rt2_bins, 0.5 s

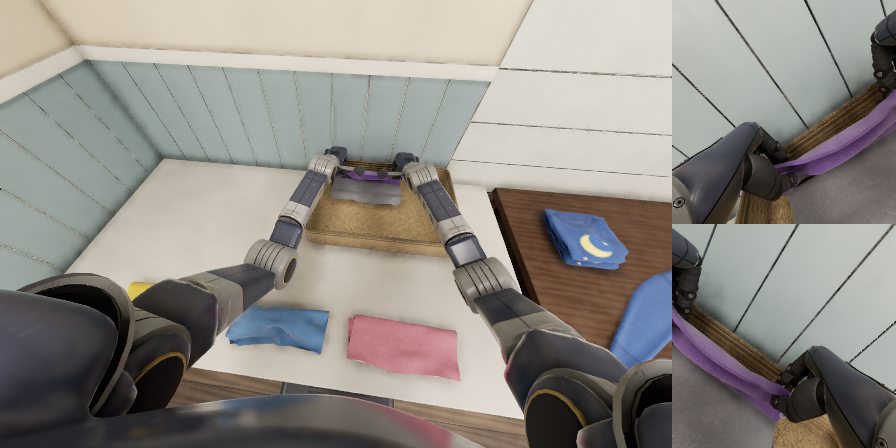R 767 -121 84, 39 8 -92, 92 7 39, 5, tips 18 33 125, 22 53 126, 4 53 125, -12 49 122, -28 49 109. L 769 76 84, 39 -10 -92, -92 6 -39, 8, tips 16 -30 125, 21 -52 126, 4 -53 127, -13 -48 121, -27 -49 109. Base. Head 8 55. Camera 107 10 662, 57 8 -82, 14 -99 0

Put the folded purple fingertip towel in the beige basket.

0 102 128 115 127 140 128 255 128 128 128 128 128 128 128 128 128 128 128 128 128 128 128 102 128 115 129 140 128 255 128 128 128 128 128 128 128 128 128 128 128 128 128 128 128 128 128 128 128 128
